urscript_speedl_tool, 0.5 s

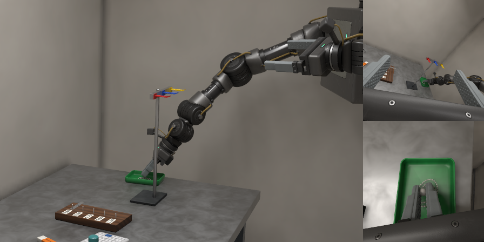R -107 639 2064, -61 79 -1, -1 0 100, 10. L 242 120 1367, -79 7 61, 55 -36 76, 110. Camera 671, 1 21 98, 100 -4 0

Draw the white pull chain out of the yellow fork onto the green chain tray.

speedl(in_tool([-0.001, -0.001, 0.001, 0.00, 0.00, 0.00]), a=5) # right
rq_move(185) # right
speedl(in_tool([0.000, 0.000, 0.000, 0.00, 0.00, 0.00]), a=5) # left
rq_move(0) # left
